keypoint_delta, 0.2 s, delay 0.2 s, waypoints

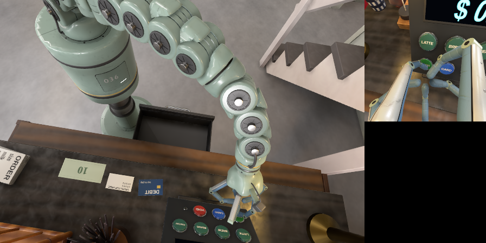R 223 624 -44, 9 80 -60, -60 52 61, 10, tips 0 2 190, 15 -5 133, 9 13 133, -9 13 133, -15 -5 133. Camera 866, 7 92 38, 100 -8 0

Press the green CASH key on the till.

R500503499499498498494502503t500494504i500500501m500500501r500500501l500500501
